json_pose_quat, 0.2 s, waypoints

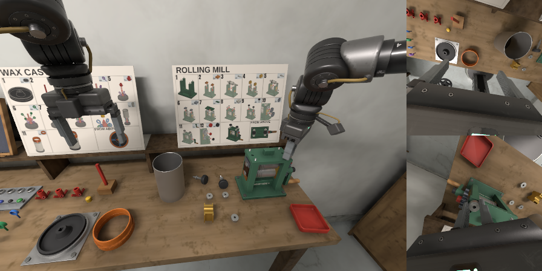R 508 -328 187, 0 0 -100, -62 78 0, 22. L 486 227 292, 0 0 -100, 0 -100 0, 110. Base. Camera 140 -8 498, 85 -8 -52, -10 -100 0
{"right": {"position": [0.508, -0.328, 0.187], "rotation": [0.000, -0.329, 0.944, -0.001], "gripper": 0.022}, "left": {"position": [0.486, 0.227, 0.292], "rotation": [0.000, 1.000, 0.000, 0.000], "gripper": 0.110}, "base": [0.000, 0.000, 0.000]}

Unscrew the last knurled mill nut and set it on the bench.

{"right": {"position": [0.507, -0.329, 0.187], "rotation": [0.001, -0.584, 0.812, -0.001], "gripper": 0.012}, "left": {"position": [0.486, 0.227, 0.293]}, "base": [0.000, 0.000, 0.001]}
